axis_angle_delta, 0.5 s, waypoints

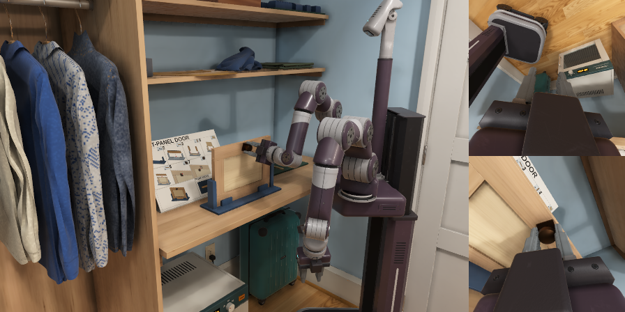R 439 -87 1119, 71 -70 0, -29 -29 91, 30. L 248 383 816, -3 -33 -94, 99 8 -6, 40. Base. Camera 466 1409 1514, 2 -96 -28, -100 -2 -1

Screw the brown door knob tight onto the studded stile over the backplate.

right position: 0.0 0.0 -0.1; rotation: 0.72 -0.70 -0.01 62.1; gripper: 0.0
left position: 0.0 0.0 0.0; rotation: 0.99 0.15 0.01 0.1
base: 0.0 0.0 0.0
